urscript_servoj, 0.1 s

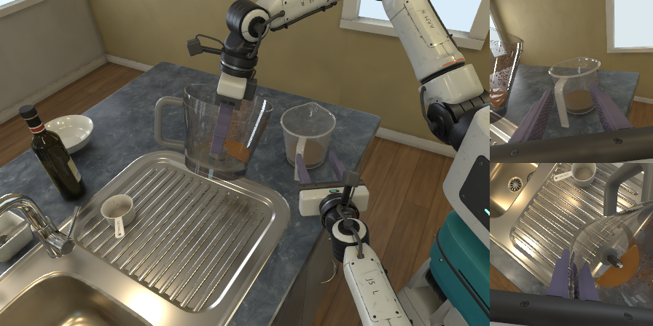R joints -13 131 13 98 -50 61 33, 495 -385 205, 34 10 -94, -28 -94 -20, 8. L joints 81 -6 -101 92 0 0 -100, 278 -358 128, -17 -97 -17, -98 18 -2, 64. Torso joints 383. Camera 547 196 689, -13 -72 -68, -97 24 -6
servoj([-0.2189, 2.2901, 0.2291, 1.7148, -0.8761, 1.0721, 0.5747]) # right
rq_move(239) # right
servoj([1.4205, -0.1107, -1.7664, 1.5991, -0.0084, 0.0081, -1.7385]) # left
rq_move(127) # left
set_torso([0.383])

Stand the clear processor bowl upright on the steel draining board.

servoj([-0.2794, 2.3144, 0.2779, 1.6960, -0.8903, 1.0993, 0.4480]) # right
rq_move(255) # right
servoj([1.4569, -0.1473, -1.7601, 1.6298, 0.0074, -0.0501, -1.7128]) # left
